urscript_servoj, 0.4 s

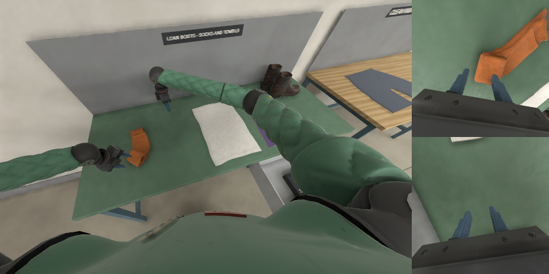R joints 67 10 -76 79 65 -94 -42, 821 141 321, 0 0 -100, -96 -29 0, 40. L joints 64 82 -99 134 51 -48 -64, 505 362 262, 29 -23 -93, 74 -56 37, 50. Torso joints 788. Base. Head -8 54. Camera 136 -4 916, 58 -9 -81, -14 -99 1
servoj([1.1655, 0.1737, -1.3245, 1.3730, 1.1404, -1.6440, -0.7353]) # right
rq_move(161) # right
servoj([1.1105, 1.4374, -1.7318, 2.3418, 0.8891, -0.8389, -1.1143]) # left
rq_move(138) # left
set_torso([0.788])
set_base([0.000, 0.000, 0.0000])
set_head([-0.1401, 0.9416])

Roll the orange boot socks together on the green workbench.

servoj([1.0468, 1.4087, -1.7441, 2.2807, 0.7705, -0.6768, -1.0919]) # left
